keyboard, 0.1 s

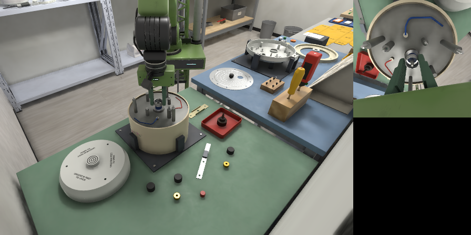R -61 444 581, 0 100 0, -100 0 1, 30. Base. Camera 585, 0 66 75, 100 0 0

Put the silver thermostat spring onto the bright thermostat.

> d1 f3 x5
